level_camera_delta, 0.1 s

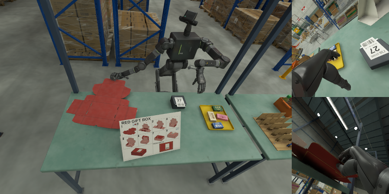R -242 978 1172, -24 9 -97, -2 -100 -8, 0, tips 19 43 122, 25 55 125, 4 55 123, -12 56 121, -27 55 110. L 536 834 976, 0 100 0, -22 0 98, 96, tips 15 12 123, 21 -106 124, 4 -106 125, -13 -107 122, -28 -104 102. Base. Camera 1014, 7 71 70, 100 -9 0

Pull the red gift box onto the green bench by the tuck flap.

R500500500500500500500t502530482i495485492m501492496r500497499l500499500 L500500500500500500500
